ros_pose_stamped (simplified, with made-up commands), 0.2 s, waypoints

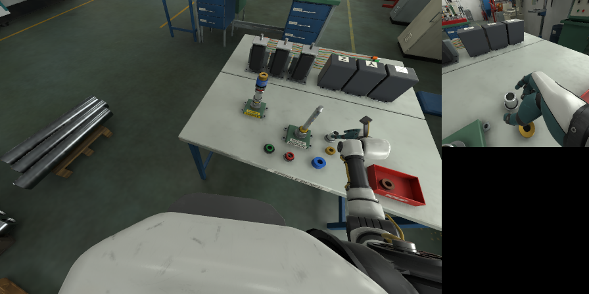R 548 -538 93, 57 29 -77, 46 -89 0, 43, tips 15 7 124, 15 87 126, 6 44 74, -10 40 66, -22 40 60. Base. Camera 58 2 693, 50 6 -86, 11 -99 0
pose: {position: {x: 0.5485, y: -0.5381, z: 0.0930}, orientation: {x: -0.914, y: -0.222, z: -0.331, w: 0.080}}
gripper: {position: 0.0434}
thumb: {thumb_x: 0.0152, thumb_y: 0.0069, thumb_z: 0.1244}
index: {index_x: 0.0150, index_y: 0.0868, index_z: 0.1256}
middle: {middle_x: 0.0062, middle_y: 0.0437, middle_z: 0.0744}
ring: {ring_x: -0.0096, ring_y: 0.0400, ring_z: 0.0663}
little: {little_x: -0.0217, little_y: 0.0395, little_z: 0.0595}
base: {forward: 0.0000, left: 0.0000, turn_left: 0.000}

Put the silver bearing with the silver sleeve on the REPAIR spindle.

pose: {position: {x: 0.5504, y: -0.5449, z: 0.0914}, orientation: {x: -0.918, y: -0.204, z: -0.332, w: 0.075}}
gripper: {position: 0.0435}
index: {index_x: 0.0151, index_y: 0.0874, index_z: 0.1253}
middle: {middle_x: 0.0062, middle_y: 0.0437, middle_z: 0.0742}
ring: {ring_x: -0.0096, ring_y: 0.0399, ring_z: 0.0662}
little: {little_x: -0.0216, little_y: 0.0395, little_z: 0.0596}
base: {forward: 0.0000, left: -0.0002, turn_left: 0.000}
